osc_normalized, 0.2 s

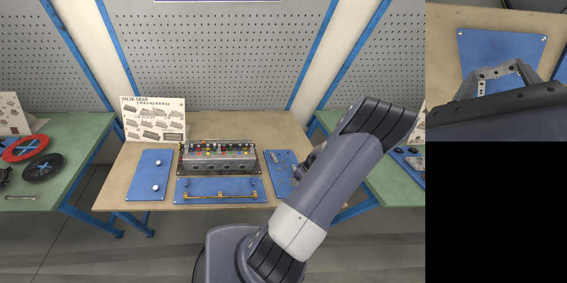R 390 -289 62, 0 1 -100, -37 93 1, 75. Base. Head 0 48. Camera 20 152 779, 67 0 -74, 0 -100 0

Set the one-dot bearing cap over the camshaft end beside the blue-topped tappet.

[0.071, 0.232, 0.142, -0.003, -0.002, 0.119, -0.20, 0.000, 0.000, 0.000, 0.000, 0.000]
